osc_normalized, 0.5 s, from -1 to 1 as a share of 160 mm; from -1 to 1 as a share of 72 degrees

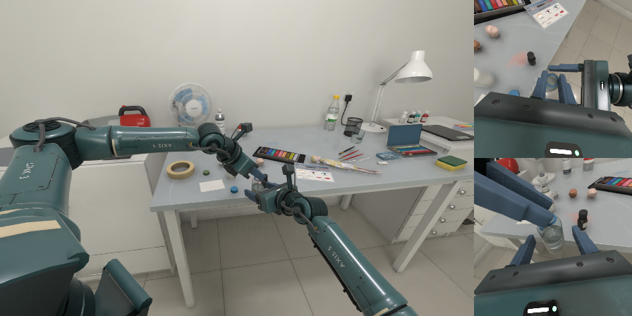R 551 298 63, 39 85 -35, 91 -41 0, 72. L 550 302 119, 63 -31 -71, -46 -89 -1, 21. Camera 103 54 457, 70 52 -48, 59 -80 0

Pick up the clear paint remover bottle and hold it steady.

[0.001, -0.001, 0.000, 0.000, 0.000, 0.000, -0.32, 0.000, -0.004, -0.001, 0.000, 0.000, 0.000, 1.00]
